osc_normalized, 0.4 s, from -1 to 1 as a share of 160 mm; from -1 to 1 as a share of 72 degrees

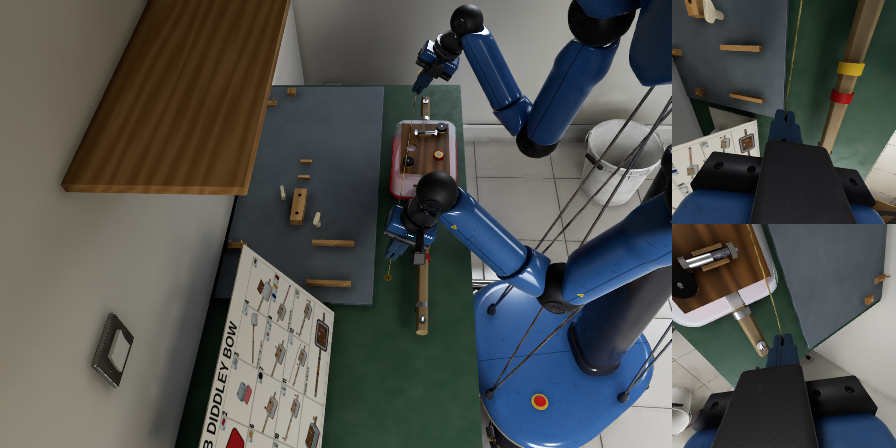R 360 -480 124, 45 -10 -89, 83 -32 46, 2. L 500 17 118, 34 -10 -93, -88 30 -36, 2. Base. Camera 599 692 1142, 1 -60 -80, -99 9 -8

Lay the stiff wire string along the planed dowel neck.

[0.000, 0.000, 0.000, 0.000, 0.000, 0.000, 0.88, 0.000, 0.000, 0.000, 0.000, 0.000, 0.000, 0.88, -0.053, 0.236, 0.064]
